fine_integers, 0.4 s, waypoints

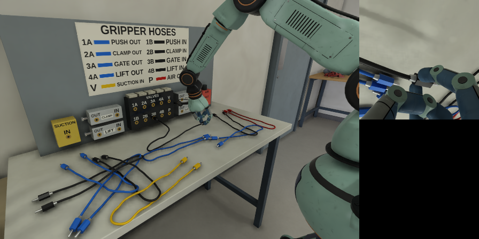R 525 -29 56, -1 -35 -94, -4 -94 35, 18, tips 0 28 101, 12 1 142, -12 2 143. Base. Camera -55 592 413, 72 -59 -37, -64 -77 -1
52486,-2948,5644,27828,-521,-4,1845,0,2828,10125,1158,65,14250,-1169,153,14269,0,0,0

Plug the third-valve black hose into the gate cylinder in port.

55213,-17428,10667,27132,4555,908,1644,0,2816,10198,-1019,-54,12962,1008,-79,12987,15,1,-1
